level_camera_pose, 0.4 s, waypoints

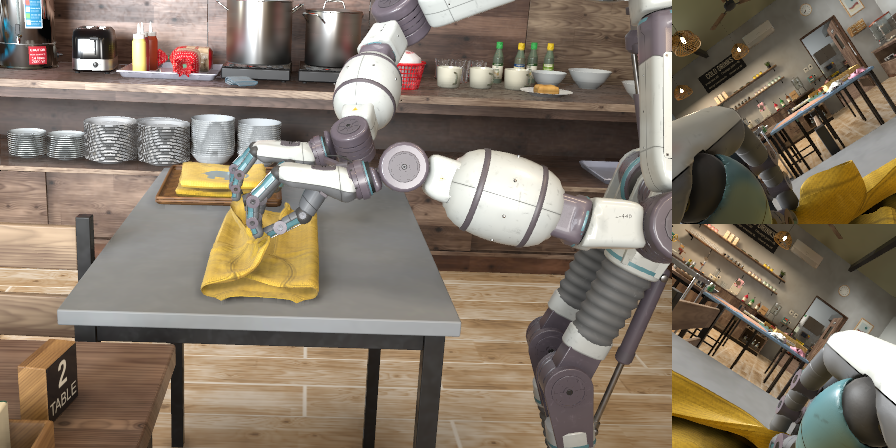R -170 441 1682, -56 83 0, -83 -56 -2, 0, tips 23 52 151, 30 71 154, 6 69 153. L -99 408 1344, -56 83 -2, 83 56 2, 0, tips 22 -53 150, 30 -71 154, 6 -67 152. Base. Camera 487, 1 28 96, 100 -5 0
R458610671444583500417444498000t500500500i500500500m500500500 L475602586444583498583556502000t500500500i500500500m500500500 B500500500

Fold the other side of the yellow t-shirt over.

R459612671440580500420440497000t501509497i500491496m500498499 L480608586440580498580560502000t501490496i500510497m500501499
